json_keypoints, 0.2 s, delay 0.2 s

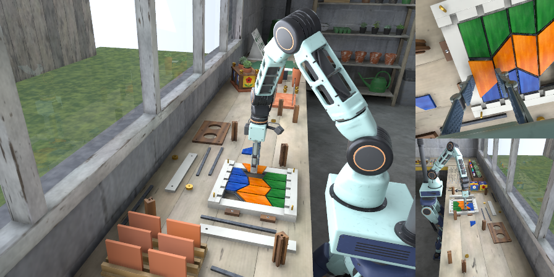R 349 -281 66, 0 0 -100, -1 100 0, 51. Base. Camera 246 835 708, 23 -87 -43, -96 -26 1
{"arm": {"points": [348.4, -281.2, 186.4, 349.2, -316.4, 66.4, 348.5, -245.8, 66.4]}, "base": [0.0, 0.0, 0.000]}

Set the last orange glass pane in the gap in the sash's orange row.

{"arm": {"points": [349.5, -281.5, 179.1, 350.6, -314.3, 59.0, 349.7, -248.6, 59.1]}, "base": [0.0, -0.2, 0.000]}
